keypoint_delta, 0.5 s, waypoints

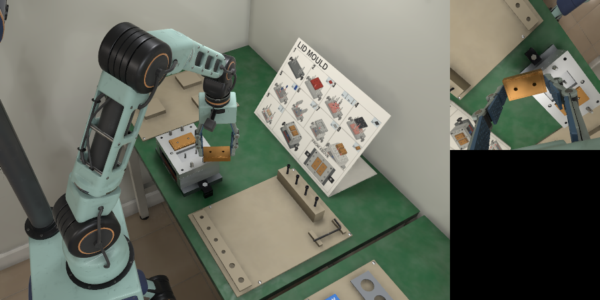R -12 916 860, -1 100 0, -100 -1 -5, 76. Base. Camera 1059, 1 73 68, 100 -1 0

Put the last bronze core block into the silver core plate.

R447500529479500528520500471 B500500500
